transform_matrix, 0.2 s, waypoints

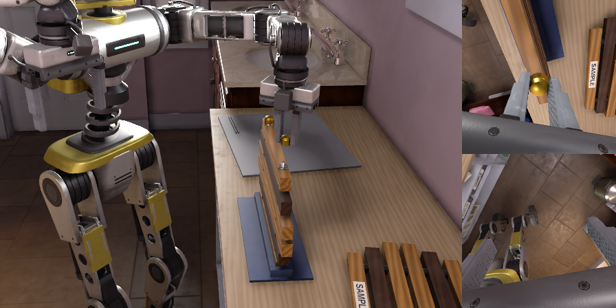R 336 -322 437, 0 0 -100, 0 -100 0, 110. L 534 52 311, -1 0 -100, 98 21 -1, 22. Base. Camera 1054 -799 778, -55 70 -46, 78 62 1
right matrix: 1.000 0.000 0.000 0.336 0.000 -1.000 0.000 -0.322 0.000 0.000 -1.000 0.437; gripper: 0.110
left matrix: -0.214 0.977 -0.007 0.534 0.977 0.214 0.004 0.052 0.005 -0.006 -1.000 0.311; gripper: 0.022
base: 0.000 0.000 0.000

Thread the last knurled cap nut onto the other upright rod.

right matrix: 1.000 0.000 0.000 0.336 0.000 -1.000 0.001 -0.322 0.000 -0.001 -1.000 0.437
left matrix: -0.290 0.957 0.001 0.542 0.957 0.290 0.001 0.034 0.001 0.002 -1.000 0.315; gripper: 0.016
